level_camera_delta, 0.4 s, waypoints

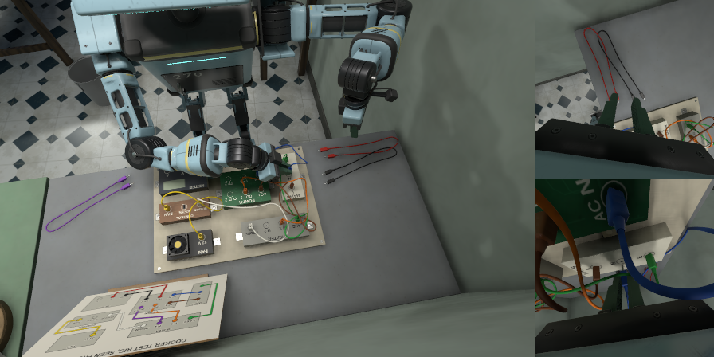R 68 847 409, 70 71 11, -16 0 99, 11. L 265 716 478, 25 96 -8, -35 1 -94, 25. Base. Camera 932, 0 91 40, 100 0 0

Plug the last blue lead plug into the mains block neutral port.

R500509500500500500489 L500500500 B500500500
